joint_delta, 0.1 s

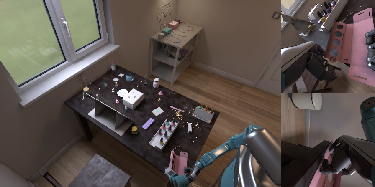R joints 7 27 -51 115 15 -33 -63, 369 -5 753, 76 14 -63, -18 98 0, 22, tips 17 21 106, 17 72 108, 6 43 74. L joints 27 19 -41 108 20 -75 12, 454 65 781, -4 3 -100, -83 56 4, 22, tips 17 -21 106, 17 -73 107, 6 -44 74. Torso joints 286. Base. Camera 454 541 2058, 31 -64 -71, -90 -44 0

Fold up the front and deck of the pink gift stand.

R498500498484503511500499t510501501i500500501m500500500 L493503498554493455519499t500500500i500501500m500500501 B500500500
